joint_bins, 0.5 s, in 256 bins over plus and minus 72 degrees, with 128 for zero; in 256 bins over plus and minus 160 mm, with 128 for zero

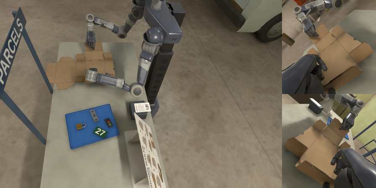R joints 38 32 -33 83 65 -105 -78, 453 -172 105, 0 14 -99, 0 99 14, 29, tips 16 16 107, 16 77 107, 6 43 74, -10 40 66, -21 39 59. L joints 56 44 -65 83 84 -91 -73, 450 177 105, 0 -14 -99, -1 99 -14, 29, tips 16 -17 107, 16 -77 108, 7 -44 74, -10 -40 66, -22 -39 59. Torso joints 597. Base. Camera 407 1045 1117, -22 -55 -80, -97 18 15

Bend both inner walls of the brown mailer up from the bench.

122 129 128 133 129 129 138 74 128 128 128 128 128 128 128 128 128 128 128 128 128 128 128 122 129 130 133 127 129 138 73 128 127 127 128 128 128 128 128 128 128 128 128 128 128 128 128 128 128 128
